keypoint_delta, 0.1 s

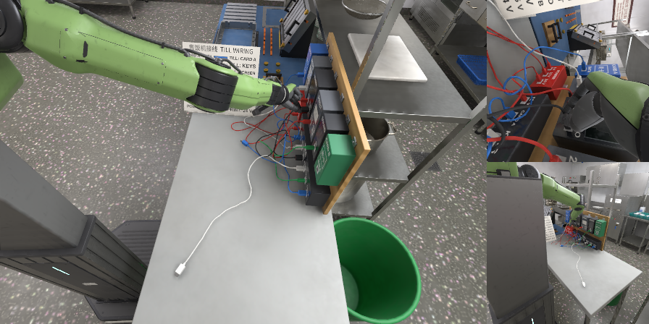R 222 605 717, 73 68 -4, 7 -1 100, 0, tips 17 40 124, 17 59 125, 6 44 65, -10 42 58. Base. Camera 1628, 2 79 61, 100 -2 0

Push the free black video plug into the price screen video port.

R499502501500500492501500506t498490501i499504500m499500507r500499506
